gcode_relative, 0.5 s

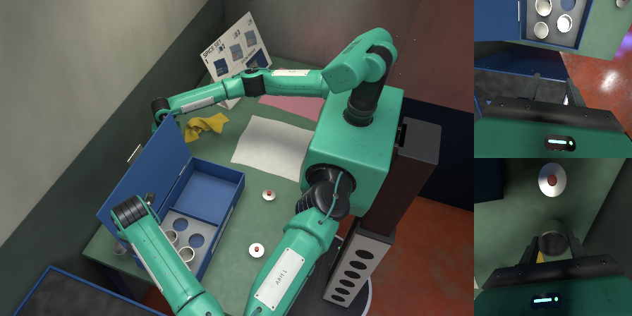R 741 -55 922, 0 -1 -100, 91 43 -1, 55. L 483 477 1158, -1 0 -100, -100 0 1, 51. Base. Camera 84 794 2135, 24 -57 -78, -93 -37 -1

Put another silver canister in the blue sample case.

T1 G91 G1 X-2.6 Y-28.2 Z57.5 A0.0 B0.0 C0.0 S47.8
